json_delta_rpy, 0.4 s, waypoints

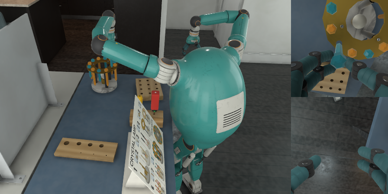R 361 -199 217, 0 0 -100, 34 94 0, 58, tips 0 -38 145, 12 37 147, -12 36 147. L 509 328 278, 0 1 -100, 95 -31 0, 14, tips 0 16 145, 12 -17 147, -12 -13 146. Base. Camera -744 786 933, 69 -40 -60, -48 -87 2

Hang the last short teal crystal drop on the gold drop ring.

{"right": {"position": {"x": -0.2, "y": -0.4, "z": -0.3}, "thumb": {"thumb_x": 0.0, "thumb_y": 0.1, "thumb_z": 0.0}, "index": {"index_x": 0.0, "index_y": 0.1, "index_z": 0.0}, "middle": {"middle_x": 0.0, "middle_y": 0.4, "middle_z": 0.0}}, "left": {"position": {"x": 0.0, "y": 0.0, "z": -20.0}, "rotation": {"roll": -0.2, "pitch": -0.3, "yaw": -2.2}, "grip": 0.00, "thumb": {"thumb_x": 0.0, "thumb_y": -8.0, "thumb_z": -3.0}, "index": {"index_x": 0.0, "index_y": 10.3, "index_z": -3.3}, "middle": {"middle_x": 0.0, "middle_y": 2.9, "middle_z": -1.9}}}
